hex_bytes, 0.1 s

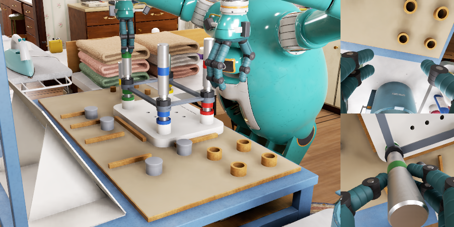R -141 279 1335, 2 100 -9, 27 -10 -96, 20, tips 0 -18 144, 12 20 146, -12 19 146. L 137 264 925, 1 100 0, 78 -1 63, 61, tips 0 40 145, 12 -38 147, -12 -38 147. Base. Camera 516, 0 35 94, 100 0 0

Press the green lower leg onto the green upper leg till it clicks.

800800800800800800E2F80077282780087481B80087581B89677F8988048056057E5800800800800800800800800800800800800
